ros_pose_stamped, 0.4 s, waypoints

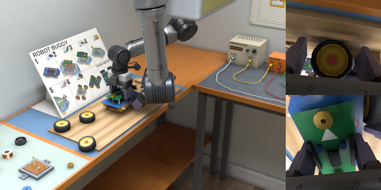R 340 -14 926, -1 0 -100, -100 1 1, 63. L 262 -66 886, 61 -1 -79, 2 100 0, 83. Base. Camera -602 1199 1672, 51 -74 -44, -83 -56 -1
right_pose: {position: {x: 0.3396, y: -0.0138, z: 0.9259}, orientation: {x: 0.704, y: -0.710, z: -0.004, w: 0.003}}
right_gripper: {position: 0.0627}
left_pose: {position: {x: 0.2616, y: -0.0660, z: 0.8856}, orientation: {x: 0.009, y: 0.946, z: -0.002, w: 0.323}}
left_gripper: {position: 0.0825}
base: {forward: 0.0000, left: 0.0000, turn_left: 0.000}

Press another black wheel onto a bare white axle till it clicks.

right_pose: {position: {x: 0.3396, y: -0.0139, z: 0.9260}, orientation: {x: 0.704, y: -0.710, z: -0.002, w: 0.001}}
right_gripper: {position: 0.0477}
left_pose: {position: {x: 0.2566, y: -0.0657, z: 0.8976}, orientation: {x: 0.009, y: 0.946, z: -0.002, w: 0.323}}
